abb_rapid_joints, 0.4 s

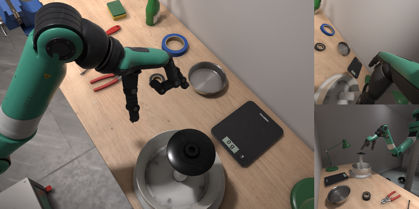R joints 10 47 95 -14 -96 -26, 798 -191 337, 5 -45 -89, 100 1 6, 85, tips 21 -14 152, 22 130 152, 9 54 93. Camera 612 -419 837, 30 38 -87, 82 -58 3
MoveAbsJ [10.3,47.4,94.6,-13.5,-96.0,-26.2], vmax, fine, tool0;
g_MoveTo 85.2;
Set_thumb [21.1,-13.6,151.7];
Set_index [21.7,129.9,152.3];
Set_middle [8.8,54.2,92.9];

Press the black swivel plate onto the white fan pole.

Stop;
